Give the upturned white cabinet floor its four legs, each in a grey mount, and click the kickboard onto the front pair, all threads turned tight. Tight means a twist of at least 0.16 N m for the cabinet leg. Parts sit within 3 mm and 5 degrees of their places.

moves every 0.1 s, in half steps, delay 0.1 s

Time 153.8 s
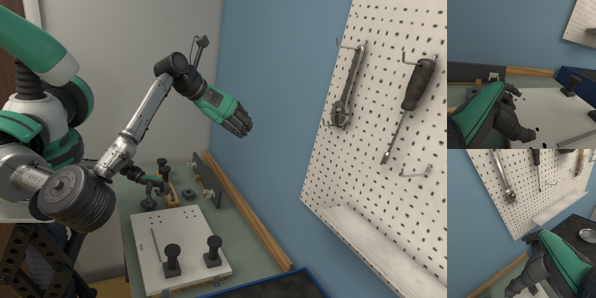C525 R512568443525567570589513456096t515488623i521606624m504606625r487607622l472604602e447582358 L452697518545563436413514453054t515501624i515406626m507457574r490459566l479461559e334654512

L412536588496456520500
L421528571498464515500
L435520553499472511500
L453512537501480507500
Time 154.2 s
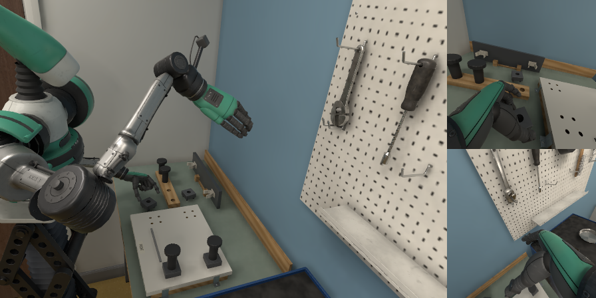C525 R512568443525567570589513456096t515488623i521606624m504606625r487607622l472604602e447582358 L434704536554567450431502428054t515501624i515406626m507457574r490459566l479461559e323647503

L473506521501490504500
L490502507500496503500
L499500501
hold
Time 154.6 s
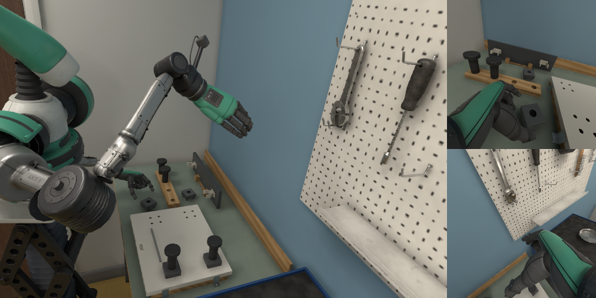C525 R512568443525567570589513455096t515488623i521606624m504606625r487607622l472604602e447582358 L429706541556569454437500423054t515501624i515406626m507457574r490459566l479461559e321644500

hold
L513520494t500498500i500501500e500502527
L525540486t500492500i500507500e502504547
L523544484t500488500i500511500e508506544
L519536485t500488500i500511500e507506531
